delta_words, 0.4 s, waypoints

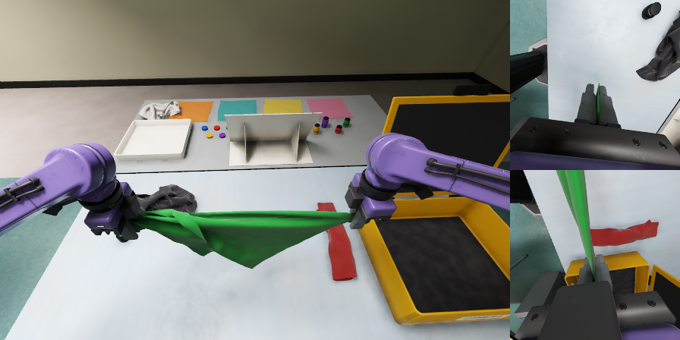R 240 473 288, 0 100 0, -6 0 100, 7. L -285 472 260, -1 100 0, -5 0 100, 7. Base. Head 9 46. Camera 790, 0 72 70, 100 0 0

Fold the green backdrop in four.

R left 1 down 57 away 24 tipaway 0 close 7 L right 1 down 56 away 24 tipaway 0 close 4 B500500500
